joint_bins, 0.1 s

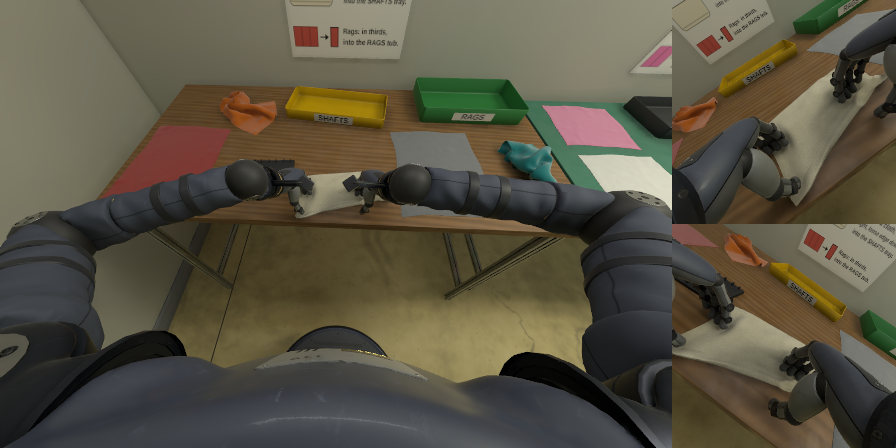R joints 70 39 -88 119 35 -68 82, 498 -46 866, 1 20 -98, 99 16 4, 44, tips 15 18 124, 21 77 125, 4 77 125, -13 78 121, -28 80 109. L joints 56 49 -71 123 37 -68 69, 493 110 866, 1 -19 -98, -99 15 -4, 50, tips 15 -15 125, 21 -79 126, 4 -80 125, -13 -80 122, -28 -81 110. Torso joints 656. Base. Head 3 58. Camera 118 3 1353, 53 3 -85, 5 -100 0

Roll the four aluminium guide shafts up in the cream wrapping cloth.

128 128 128 128 128 128 128 120 128 127 128 128 128 128 128 128 128 128 128 128 128 128 128 128 128 128 128 128 128 128 150 128 128 128 128 128 128 128 128 128 128 128 128 128 128 128 128 128 128 128 128 128
